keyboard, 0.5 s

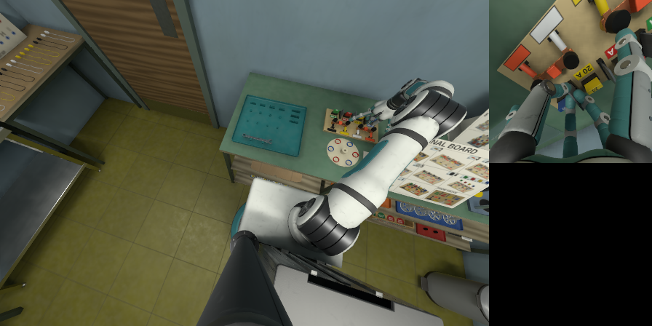R 693 759 548, 1 99 13, 34 -13 93, 8, tips 0 -11 146, 97 -31 141, 8 10 147, -7 10 147, -97 -31 140. Base. Camera 818, 0 93 36, 100 0 0

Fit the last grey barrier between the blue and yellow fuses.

> d3 f2 w7 k10 j3 x8
